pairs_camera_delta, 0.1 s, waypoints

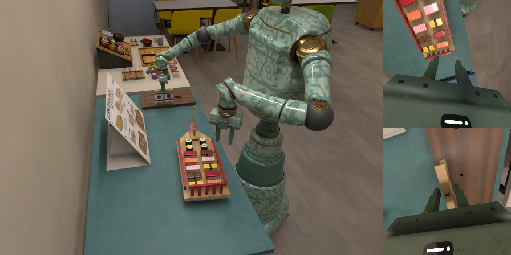R -179 -232 1804, 0 82 58, -21 -56 80, 34. L 124 47 1083, -1 82 57, 93 22 -30, 39. Base. Camera 1713, 1 -82 -57

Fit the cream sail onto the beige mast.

R: position x=-1 y=+0 z=+0 rotation rx=+0.0 ry=+0.0 rz=+0.1 | L: position x=+1 y=+0 z=+0 | base forward=+0 left=+0 turn_left=-0.1
